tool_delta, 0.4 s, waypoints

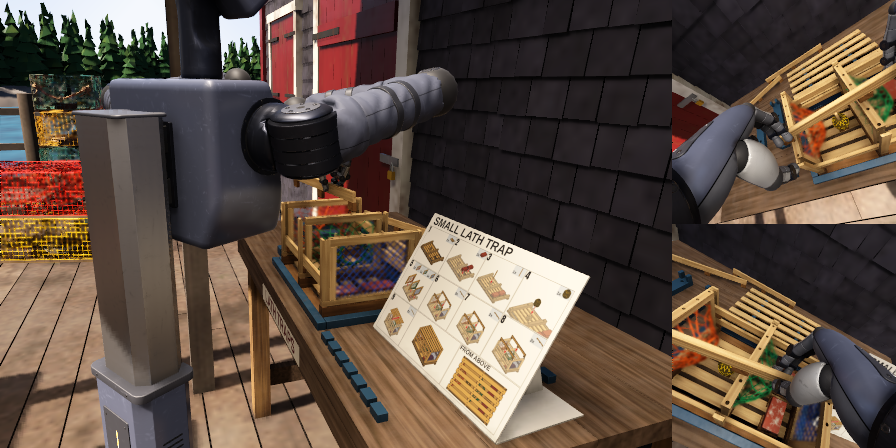R -10 246 1232, -8 97 24, 93 -2 37, 4, tips 15 36 124, 24 54 126, 7 56 125, -10 43 55, -22 42 51. L -157 192 1390, 2 100 -4, -88 0 -47, 30, tips 15 -24 125, 24 -69 125, 6 -69 126, -10 -40 66, -21 -39 59. Base. Camera 545, 0 27 96, 100 -2 0

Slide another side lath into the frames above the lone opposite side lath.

R496452506503503511496t504520493i498487495m499491496r500499501l500500500 L539479523499502516500t500500500i500500500r500500500l500500500 B500500500
